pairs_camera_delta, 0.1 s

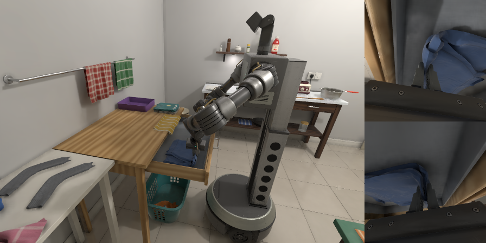R 114 147 1259, -16 96 -21, 98 13 -15, 10. L 82 205 1109, 2 73 68, -98 -12 16, 8. Base. Camera 714, 2 -91 -42

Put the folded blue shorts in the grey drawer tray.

R: position x=+1 y=+1 z=+1 rotation rx=-0.4 ry=+0.6 rz=-1.4 grip=-4 | L: position x=+1 y=+0 z=+0 rotation rx=-0.3 ry=+0.4 rz=-0.9 grip=-1 | base forward=+0 left=+0 turn_left=+0.0
